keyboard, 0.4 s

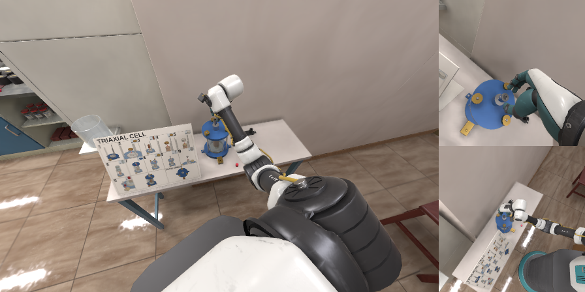R -15 456 570, -1 100 0, -37 0 93, 33, tips 15 23 124, 24 71 126, 6 70 126, -10 41 65, -22 40 58. Base. Head -35 50. Camera 714, 0 77 64, 100 0 0

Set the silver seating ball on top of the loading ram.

> d1 r2 z3 thumb 0 -5 1 index -1 7 1 middle 0 -6 -3 ring 0 -1 1 little 0 -1 1
